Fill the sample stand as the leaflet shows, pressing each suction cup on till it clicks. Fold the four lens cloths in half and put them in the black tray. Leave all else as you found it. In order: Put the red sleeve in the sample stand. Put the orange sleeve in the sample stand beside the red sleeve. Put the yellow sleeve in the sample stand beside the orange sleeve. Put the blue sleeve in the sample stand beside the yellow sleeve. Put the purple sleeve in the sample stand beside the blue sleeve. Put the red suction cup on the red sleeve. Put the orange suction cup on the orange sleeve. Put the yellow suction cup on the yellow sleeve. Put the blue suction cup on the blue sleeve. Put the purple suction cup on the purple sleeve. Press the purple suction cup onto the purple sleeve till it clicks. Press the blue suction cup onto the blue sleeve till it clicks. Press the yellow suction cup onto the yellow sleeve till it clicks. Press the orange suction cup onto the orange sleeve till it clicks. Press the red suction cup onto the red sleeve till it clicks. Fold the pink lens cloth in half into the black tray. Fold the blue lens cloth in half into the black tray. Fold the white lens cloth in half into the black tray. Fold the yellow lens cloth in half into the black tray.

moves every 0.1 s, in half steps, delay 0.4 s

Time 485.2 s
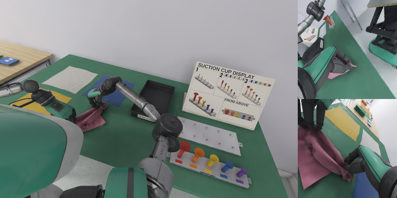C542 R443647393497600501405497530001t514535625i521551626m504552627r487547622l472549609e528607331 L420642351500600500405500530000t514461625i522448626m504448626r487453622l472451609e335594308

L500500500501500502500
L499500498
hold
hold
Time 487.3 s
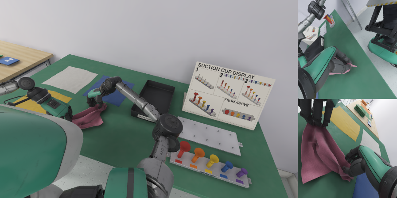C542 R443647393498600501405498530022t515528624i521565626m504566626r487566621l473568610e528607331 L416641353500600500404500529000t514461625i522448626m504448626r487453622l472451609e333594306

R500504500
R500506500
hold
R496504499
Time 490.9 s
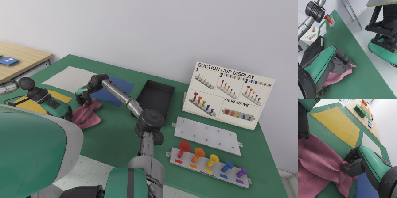C542 R426648398498600501405498530021t515530624i521565626m504565626r487566621l473568610e511607336 L416641353500600500404499529000t514461625i522448626m504448626r487453622l472451609e333594306

R499476498500498500500t500497500i500502500m500502500r500502500l500501500
R500472494t500494501i500503500m500503500r500503500l500502500
R496478489
R493486481t500496500
R491494475
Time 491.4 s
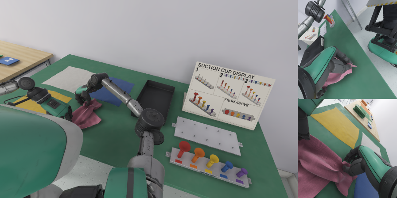C542 R426646398498600501405498530020t516531624i521566626m504566626r487567622l473569610e511606336 L416641353500600500404500529000t514461625i522448626m504448626r487453622l472451609e333594306

R493504479
R495512485
R497518492
R499518496
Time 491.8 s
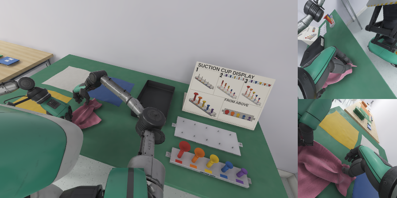C542 R425643395498600501404498529029t515525625i521569626m504569626r487569622l473571610e512605336 L416641353500600500404500529000t514461625i522448626m504448626r487453622l472451609e333594306

R499516498
R499510498
R500506500
hold
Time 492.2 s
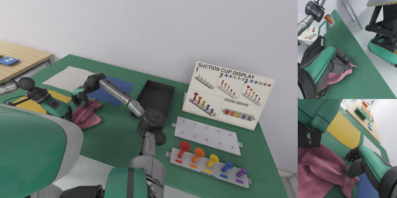C542 R424645393498600500404498529029t515525624i521569626m504569626r487569622l473571610e513606335 L416641353500600500404500529000t514461625i522448626m504448626r487453622l472451609e333594306

hold
hold
hold
Rt499500500
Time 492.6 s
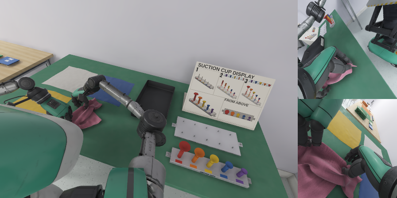C542 R424647393498600501404498529029t515525624i521569626m504569626r487569622l473571610e514607335 L416641353500600500404500529000t514461625i522448626m504448626r487453622l472451609e333594306

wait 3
R500502500
R500504500
R500506500
Rt500505500i500494500m500494500r500495500l500495500
hold
R502502499501500502500i500494500m500494500r500495500l500495500
Rt500505500i500494500m500494500r500495500l500494500
Rt500505500i500494500m500494500r500495500l500494500
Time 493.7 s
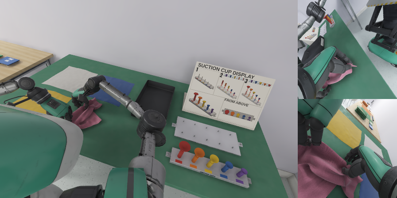C542 R424648393498600500404498529029t515525624i521569626m504569626r487569622l473571610e513607335 L416641353500600500404500529000t514461625i522448626m504448626r487453622l472451609e333594306

R498502501501500502500t500505500i500493500m500494500r500495500l500494500
Rt500507499i500493499m500494499r500495500l500494500
Rt500508499i500493499m500494499r500495500l500494500
R500504500501500502500t500503499i500494499m500494499r500495500l500494500
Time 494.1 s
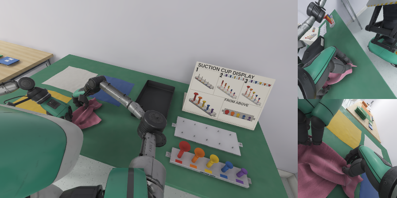C542 R424648393497600501404497529019t515528625i521561626m504561626r487563622l472564610e514608335 L416641353500600500404499529000t514461625i522448626m504448626r487453622l472451609e333594306

Ri500494499m500495500r500495500l500494499
Rm500496500r500495500l500495499
R498504501501500502500t500504499i500498499m500501500r500493500
Rt501511497i499496498m500500499
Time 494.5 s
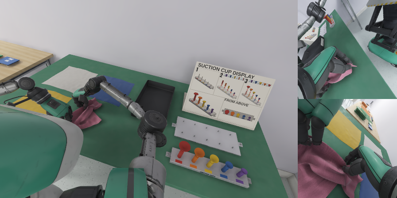C542 R424648393497600501404497529009t515530625i521554626m504554625r487557622l472556610e514608335 L416641353500600500404499529000t514461625i522448626m504448626r487453622l472451609e333594306

Rt501518495i499493497m500498498
Rt502521494i499491497m500496498
R497504499i499492497
hold
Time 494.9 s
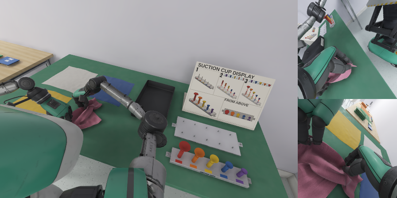C542 R424648393496600501404496529005t515530625i521550625m504549625r487550622l472550609e515608335 L416641353500600500404499529000t514461625i522448626m504448626r487453622l472451609e333594306

Ri499490496m501496499
hold
Rt502516495
hold
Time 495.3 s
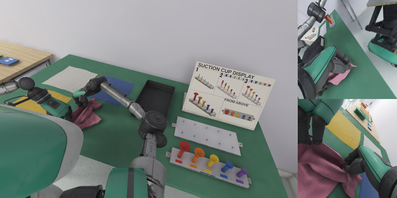C542 R424648393496600502404495529000t515537624i521550625m504549624r487547622l472549609e515608335 L416641353500600500404499529000t514461625i522448626m504448626r487453622l472451609e333594306

Ri498490496m500496498
hold
Rt501516494i498489496
Rt502517494m500495498
R498500501t502517494 L500498500
R500492500497500499500 L501496502
R500482500497500497500i500489496 L501494502497500499500
R500472500498500494500 L501486502
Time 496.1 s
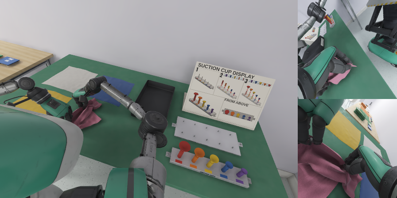C542 R424648393496600502404495529000t515537624i520549625m504548625r487547622l472549609e515608335 L416641353500600500404499529000t514461625i522448626m504448626r487453622l472451609e333594306

R504462499498500494500 L504476499
R509454497t502518494m501495498 L506464498
R514444497 L509454497
R518440498 L510448499
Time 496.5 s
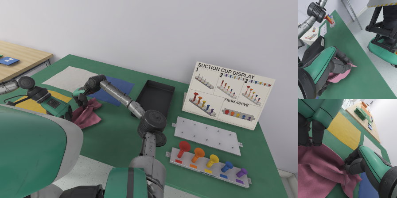C542 R424646393497600500404497529000t515536624i522549625m504548625r487547622l472549609e514607335 L416640353500600499404500529000t514461625i522448626m504448626r487453622l472451609e334594306

R520436497 L512446498
R520436495 L512444498e510476509
R521434495e513464500 L514440497e512472511
R526432495499500498500 L518436498e515476514
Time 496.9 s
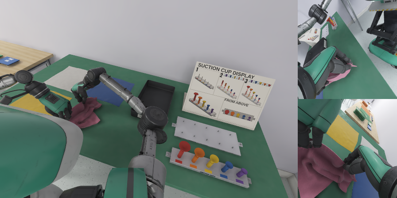C542 R426636392499600500404499529000t515537624i523549625m505548626r487547622l472549609e514603336 L417632353500600499404500529000t514461625i522448626m504448626r487453622l472451609e334592307

R528426496 L524432496e518474515
R530426496 L525430493e521472516
R530424496 L525428493e522468515
R530426496 L525428493e525468517
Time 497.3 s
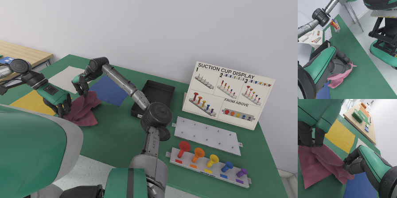C542 R431622392499600500404499529000t515537624i523549625m505548626r487547622l472549609e517597336 L420620353500600499404500529000t514461625i522448626m504448626r487453622l472451609e336587309

R528426494 L526430495e524470515
R524440496 L521442495e521474512
R516456497 L516458497500502500500
R508476499 L508478497
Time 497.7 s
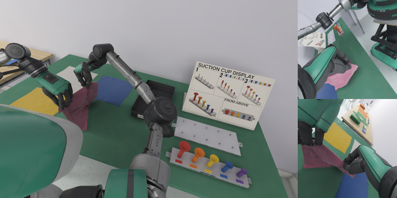C542 R437607391499600500404499529000t515537624i523549625m505548626r487547622l472549609e519590335 L425606352500600499404500529000t514461625i522448626m504448626r487453622l472451609e340582312

R502488499
R500498500
hold
hold
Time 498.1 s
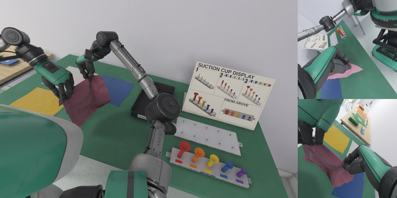C542 R441596390499600499404499529000t515537624i523549625m505548626r487547622l472549609e520584334 L429595351500600499405500530000t514461625i522448626m504448626r487453622l472451609e345576314

hold
hold
hold
hold
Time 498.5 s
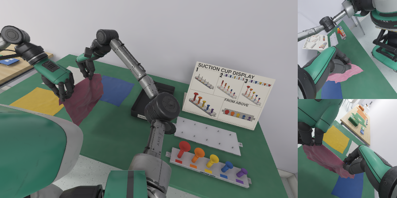C542 R441595390499600499404499529000t515537624i523549625m505548626r487547622l472549609e520584334 L429595351500600499405500530000t514461625i522448626m504448626r487453622l472451609e345576315

hold
hold
hold
hold
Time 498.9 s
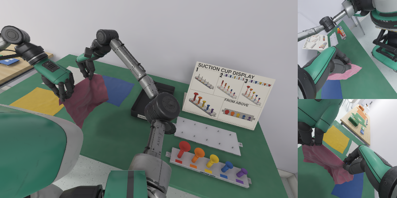C542 R441595390499600499404500529000t515537624i523549625m505548626r487547622l472549609e520584334 L429595351500600499405500530000t514461625i522448626m504448626r487453622l472451609e345576315

hold
hold
hold
hold
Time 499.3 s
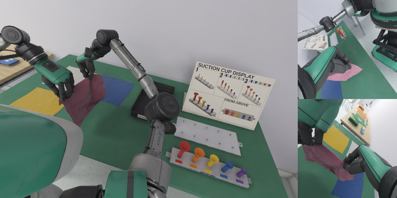C542 R441595390499600499404500529000t515537624i523549625m505548626r487547622l472549609e520584334 L429595351500600499405500530000t514461625i522448626m504448626r487453622l472451609e345576315

hold
hold
hold
hold
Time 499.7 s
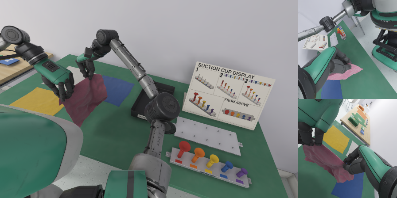C542 R441595390499600499404500529000t515537624i523549625m505548626r487547622l472549609e520584334 L429595351500600499405500530000t514461625i522448626m504448626r487453622l472451609e345576315

hold
hold
hold
hold
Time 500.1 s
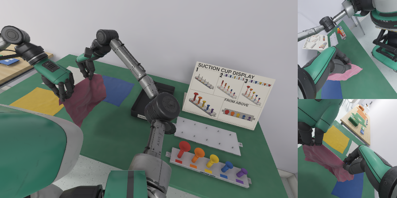C542 R441595390499600499404500529000t515537624i523549625m505548626r487547622l472549609e520584334 L429595351500600499405500530000t514461625i522448626m504448626r487453622l472451609e345576315

hold
hold
hold
hold
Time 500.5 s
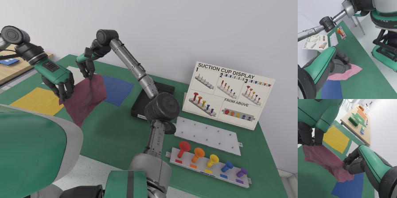C542 R441595390499600499404500529000t515537624i523549625m505548626r487547622l472549609e520584334 L429595351500600499405500530000t514461625i522448626m504448626r487453622l472451609e345576315

hold
hold
hold
hold
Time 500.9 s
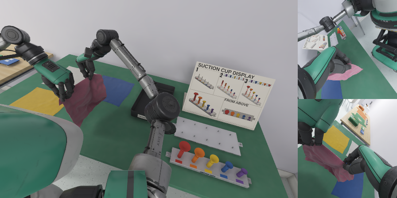C542 R441595390499600499404500529000t515537624i523549625m505548626r487547622l472549609e520584334 L429595351500600499405500530000t514461625i522448626m504448626r487453622l472451609e345576315

hold
hold
hold
hold
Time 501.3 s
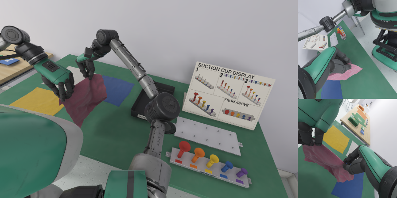C542 R441595390499600499404500529000t515537624i523549625m505548626r487547622l472549609e520584334 L429595351500600499405500530000t514461625i522448626m504448626r487453622l472451609e345576315

B501500500
B506498500
B513496500
B519494500
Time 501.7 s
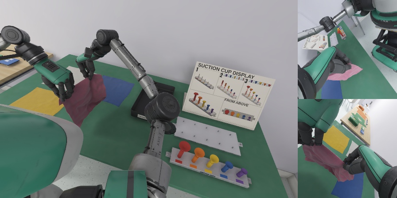C542 R441595390499600499404500529000t515537624i523549625m505548626r487547622l472549609e520584334 L429595351500600499405500530000t514461625i522448626m504448626r487453622l472451609e345576315

B524492500
B529490500
B533490500
B534490499
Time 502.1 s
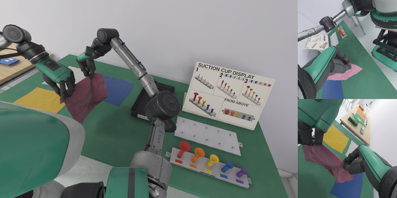C542 R442595393499600500404499529000t515537624i523549625m505548626r487547622l472549609e520584337 L430595354500600500405500530000t514461625i522448626m504448626r487453622l472451609e346576317

B535489499
B534489500
B532490500
B528491500
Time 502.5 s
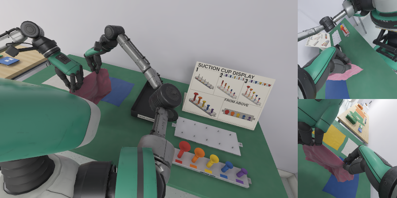C542 R446595406499600499404499529000t515537624i523549625m505548626r487547622l472549609e524584348 L434595367500600499405500530000t514461625i522448626m504448626r487453622l472451609e349576329

B524492500
B518494500
B511496499
hold
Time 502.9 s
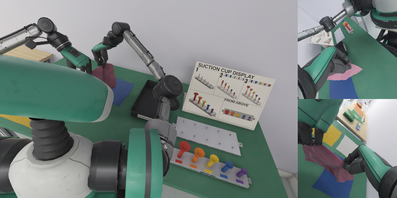C542 R450595420499600499404500530000t515537624i523549625m505548626r487547622l472549609e528584362 L438595381500600499405500530000t514461625i522448626m504448626r487453622l472451609e353576343

hold
hold
hold
hold
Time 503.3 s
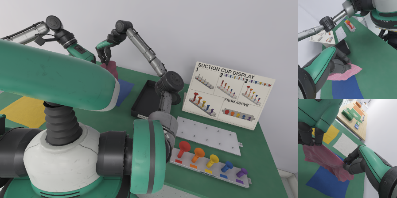C542 R452596427499600499404500530000t515537624i523549625m505548626r487547622l472549609e530584370 L440595388500600499405500530000t514461625i522448626m504448626r487453622l472451609e356576351

hold
hold
hold
hold
